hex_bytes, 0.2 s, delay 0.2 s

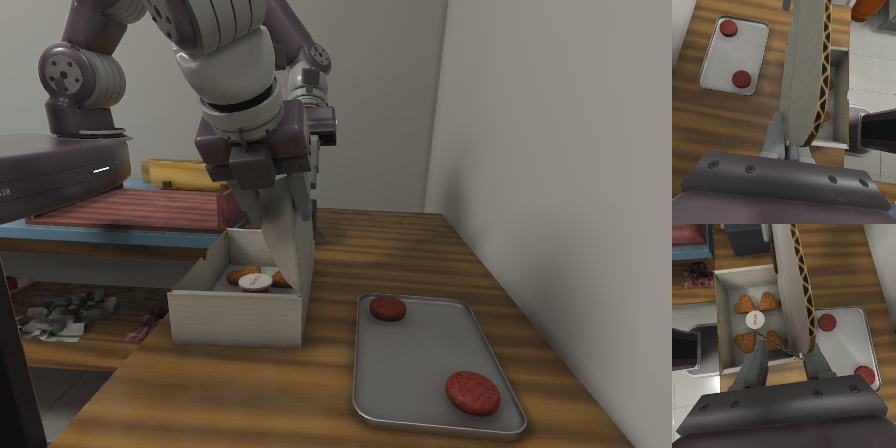R -59 113 406, 14 82 56, 99 -15 -3, 46. L -43 115 591, 3 82 -57, -99 8 6, 7. Base. Camera 284, 1 30 95, 100 -4 0

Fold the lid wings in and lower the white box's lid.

80B7FC80880F7F680A836800800800800800800FFF800800800
